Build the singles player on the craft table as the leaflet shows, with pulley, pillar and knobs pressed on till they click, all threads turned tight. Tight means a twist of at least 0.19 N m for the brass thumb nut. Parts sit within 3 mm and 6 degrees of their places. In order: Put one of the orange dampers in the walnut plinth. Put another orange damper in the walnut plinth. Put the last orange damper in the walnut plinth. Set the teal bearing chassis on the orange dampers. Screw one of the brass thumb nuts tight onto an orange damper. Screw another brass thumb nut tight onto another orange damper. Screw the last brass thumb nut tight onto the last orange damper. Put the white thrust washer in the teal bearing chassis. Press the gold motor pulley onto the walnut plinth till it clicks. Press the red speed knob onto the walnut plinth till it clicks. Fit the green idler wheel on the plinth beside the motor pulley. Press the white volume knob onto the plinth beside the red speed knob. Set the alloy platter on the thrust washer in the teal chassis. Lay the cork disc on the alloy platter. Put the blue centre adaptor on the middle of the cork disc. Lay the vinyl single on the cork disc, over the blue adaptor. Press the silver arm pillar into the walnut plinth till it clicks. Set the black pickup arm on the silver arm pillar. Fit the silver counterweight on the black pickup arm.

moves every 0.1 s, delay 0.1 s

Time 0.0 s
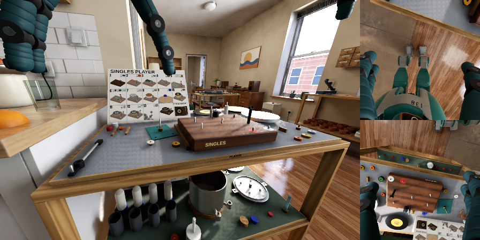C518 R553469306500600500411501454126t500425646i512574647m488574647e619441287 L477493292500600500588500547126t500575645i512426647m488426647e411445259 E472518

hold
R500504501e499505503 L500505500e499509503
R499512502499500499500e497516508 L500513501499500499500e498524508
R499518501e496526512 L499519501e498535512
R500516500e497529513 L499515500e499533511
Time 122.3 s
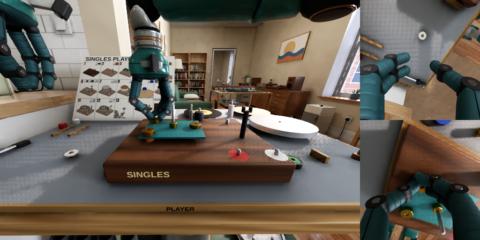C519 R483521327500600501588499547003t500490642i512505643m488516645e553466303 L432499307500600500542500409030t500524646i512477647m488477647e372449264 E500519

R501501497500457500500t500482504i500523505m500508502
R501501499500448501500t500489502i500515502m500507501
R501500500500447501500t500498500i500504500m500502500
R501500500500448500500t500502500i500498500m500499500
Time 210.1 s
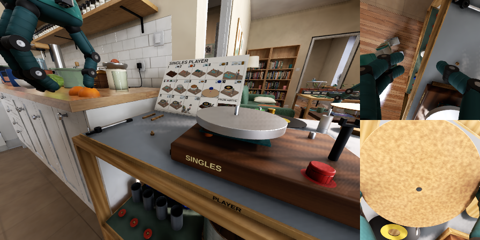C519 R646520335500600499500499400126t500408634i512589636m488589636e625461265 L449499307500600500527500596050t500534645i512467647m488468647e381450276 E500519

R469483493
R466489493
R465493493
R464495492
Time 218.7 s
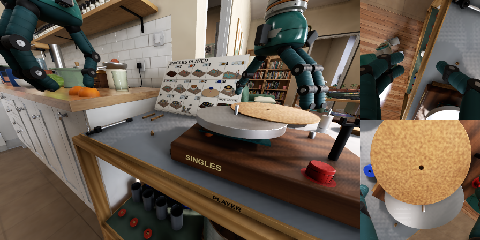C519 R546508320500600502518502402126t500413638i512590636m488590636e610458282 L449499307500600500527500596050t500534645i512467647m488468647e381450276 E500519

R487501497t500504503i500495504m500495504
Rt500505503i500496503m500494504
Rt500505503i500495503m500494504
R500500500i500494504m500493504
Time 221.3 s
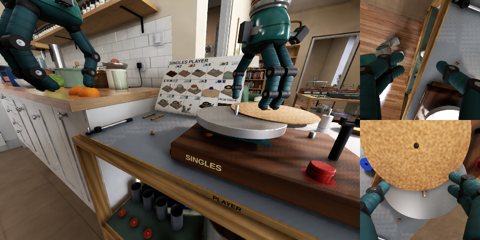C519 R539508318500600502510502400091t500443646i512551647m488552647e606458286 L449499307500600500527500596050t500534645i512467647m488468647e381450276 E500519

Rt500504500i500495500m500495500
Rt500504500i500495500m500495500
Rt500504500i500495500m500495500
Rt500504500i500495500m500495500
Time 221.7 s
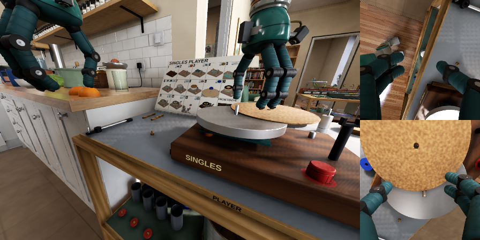C519 R539508318500600502510502400080t500448646i512545647m488546647e606458286 L449499307500600500527500596050t500534645i512467647m488468647e381450276 E500519

Rt500504500i500495500m500495500
Rt500504500i500495500m500495500
Rt500504500i500495500m500495500
Rt500504500i500495500m500495500
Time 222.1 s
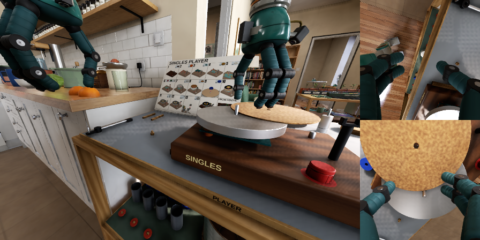C519 R539508318500600502510502400070t500453646i512540647m488540647e606458286 L449499307500600500527500596050t500534645i512467647m488468647e381450276 E500519

Rt500504500i500495500m500495500
Rt500505500i500495500m500495500
Rt500505500i500495500m500495500
Rt500505500i500495500m500495500
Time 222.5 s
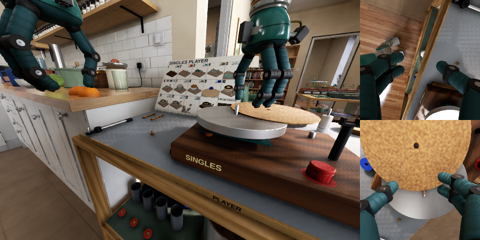C519 R539508318500600502510502400058t500458646i512534647m488534647e606458286 L449499307500600500527500596050t500534645i512467647m488468647e381450276 E500519

Rt500505500i500495500m500495500
Rt500505500i500495500m500495500
Rt500505500i500495500m500495500
Rt500505500i500495500m500495500
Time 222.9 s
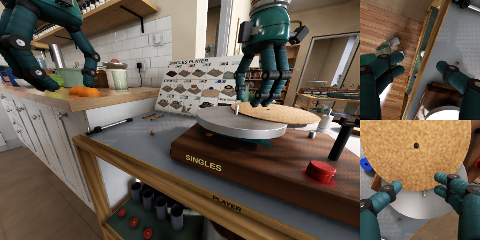C519 R539508318500600502510502400048t500464646i512529647m488529647e606458286 L449499307500600500527500596050t500534645i512467647m488468647e381450276 E500519

Rt500505500i500495500m500495500
Rt500505500i500495500m500495500
Rt500505500i500495500m500495500
Rt500506500i500495500m500495500
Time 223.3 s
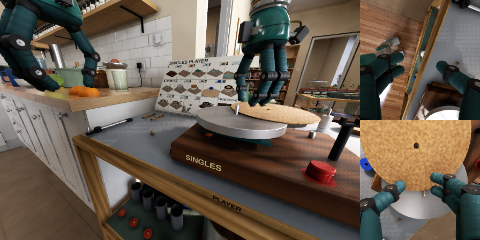C519 R539508318500600502510502400037t500469646i512523647m488523647e606458286 L449499307500600500527500596050t500534645i512467647m488468647e381450276 E500519

Rt500506500i500495500m500495500
Rt500506500i500495500m500495500
Rt500506500i500495500m500495500
Rt500506500i500495500m500495500
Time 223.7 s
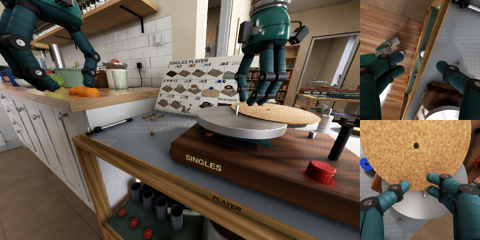C519 R539508318500600502510502400024t500476646i512517647m488518647e606458286 L449499307500600500527500596050t500534645i512467647m488468647e381450276 E500519

Rt500506500i500495500m500495500
Rt500506500i500495500m500494500
Rt500506500i500495500m500494500
Rt500506500i500495500m500494500
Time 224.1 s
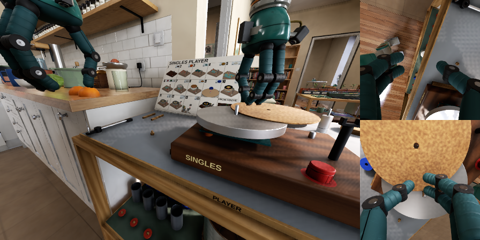C519 R539508318500600502510502400011t500484646i512512647m488512647e606458286 L449499307500600500527500596050t500534645i512467647m488468647e381450276 E500519

Rt500506500i500495500m500494500
Rt500506500i500494500m500495500
R501499500t500496500i500506500m500507500
R505494501500501500500t500486500i500516500m500517500
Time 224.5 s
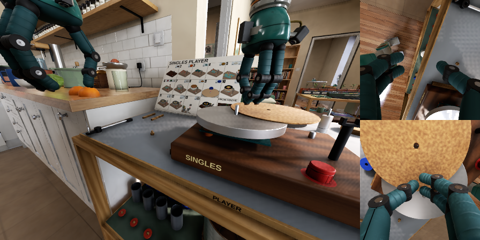C519 R539508318500600502510502400000t500490646i512507647m488507647e606458286 L449499307500600500527500596050t500534645i512467647m488468647e381450276 E500519

R511490502500504500500t500478500i500525500m500525500
R520492504501508501500t500474500i500528500m500528500
R528496505501511501500t500473500i500529500m500528500
R527502505501511501500t500472499i500529499m500528499
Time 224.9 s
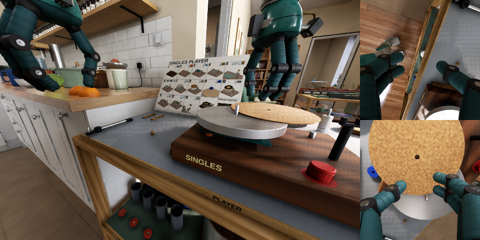C519 R546505320499600503502503400049t500466646i512532647m488532647e609456283 L449499307500600500527500596050t500534645i512467647m488468647e381450276 E500519

R520506504501509500500t500472499i500528499m500528499
R510511502500505500500t500472499i500528499m500528499
R503513501t500476497i500528495m500528495
R500509500t500475490i500527489m500527489
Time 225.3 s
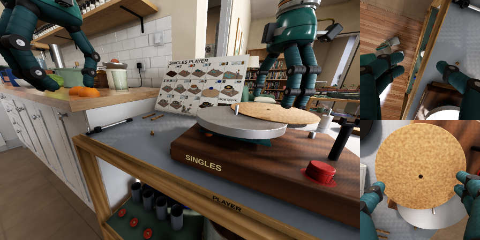C519 R553509321499600503491503400126t500427645i512572646m488572646e615458278 L449499307500600500527500596050t500534645i512467647m488468647e381450276 E500519

Rt500474483i500526485m500527485
Rm500519488
hold
hold
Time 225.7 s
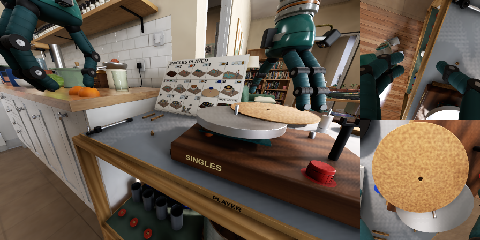C519 R553510321499600503491503400126t500403630i512596633m488596633e615458278 L449499307500600500527500596050t500534645i512467647m488468647e381450276 E500519

Rt500499499
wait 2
R500509500
R501517500
R501518500
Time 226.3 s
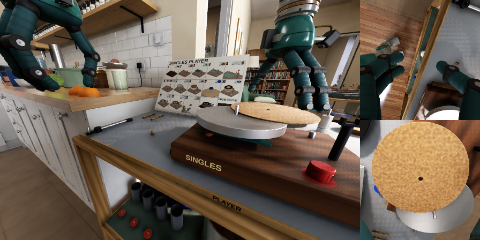C519 R553511321499600503491503400126t500401628i512598632m488598631e615458278 L449499307500600500527500596050t500534645i512467647m488468647e381450276 E500519

R500514500
R499512500
R499509500
R500506500
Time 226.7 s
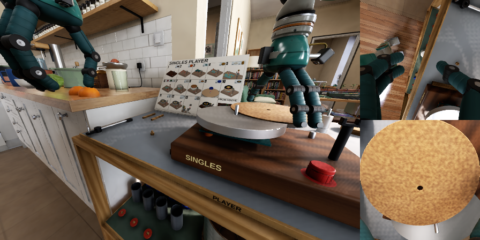C519 R553518321499600503491503400126t500401628i512598632m488598631e615462278 L449499307500600500527500596050t500534645i512467647m488468647e381450276 E500519

R501504500
hold
hold
hold
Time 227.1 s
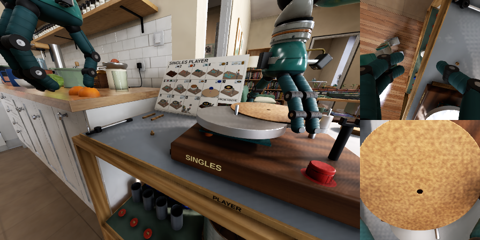C519 R553520321499600503491503400126t500401628i512598632m488598631e615462278 L449499307500600500527500596050t500534645i512467647m488468647e381450276 E500519

R500500500500501500500t500505504i500494503m500494503
hold
Rt500504504i500494503m500494503
Rt500504503i500495504m500495504
Rt500501501i500495504m500500501
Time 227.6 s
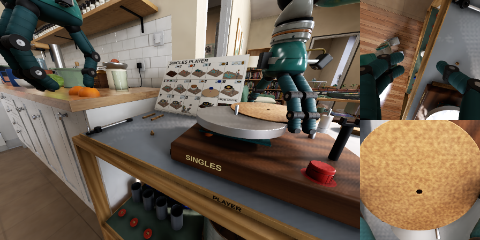C519 R553520321499600503490503401126t500405632i512592634m488592634e615462278 L449499307500600500527500596050t500534645i512467647m488468647e381450276 E500519

Ri500501500
Rt500503502i500499500m500497501
R500500500500499500500t500504503
Ri500497501
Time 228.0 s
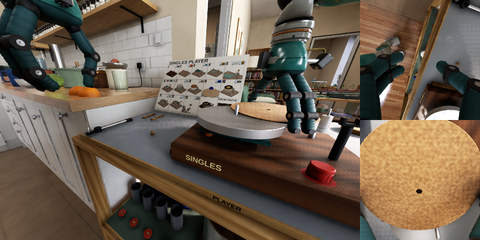C519 R553520321499600503490503401126t500406632i512592635m488592635e615462278 L449499307500600500527500596050t500534645i512467647m488468647e381450276 E500519

Rt500504503i500497502m500497502
hold
hold
R500501500500501500500
hold
